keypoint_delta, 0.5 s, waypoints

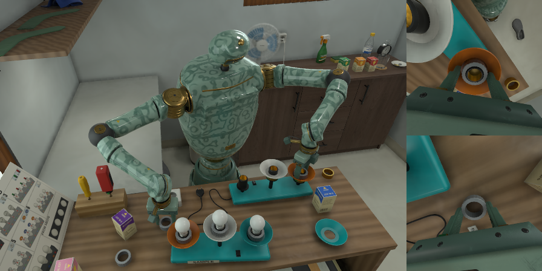R -176 926 655, 0 100 1, -100 0 4, 53. L 388 843 831, -1 100 1, 71 0 70, 61. Base. Camera 949, -2 61 79, 100 3 0

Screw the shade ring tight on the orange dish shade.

R530435508495501506505501492 L520445509505500499494499497 B500500500
